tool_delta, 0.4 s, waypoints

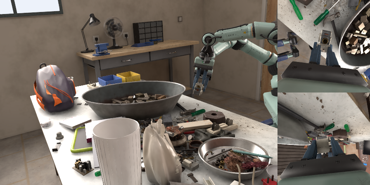R 300 377 1227, -39 63 -67, 92 22 -34, 45. L 304 339 1221, -20 98 7, -91 -21 35, 22. Camera 494, -2 29 96, 100 8 0

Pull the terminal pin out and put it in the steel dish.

R500500500500500500490 L500500499500500500478
